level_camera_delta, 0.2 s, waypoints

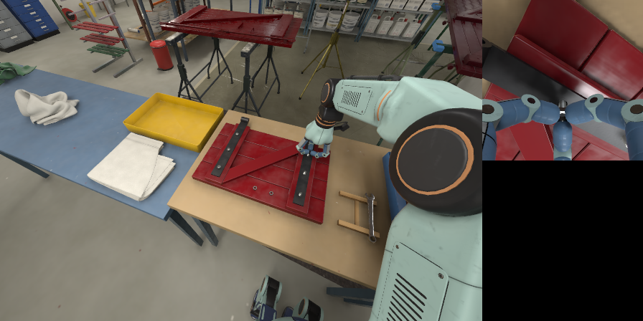R 262 521 411, 0 100 -1, -31 -1 -95, 8, tips 0 -12 132, 10 6 132, -10 6 132. Base. Camera 582, 0 81 58, 100 0 0

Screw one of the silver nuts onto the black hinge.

R500505500500500500492t500507496i491494492m510494493 B500500500
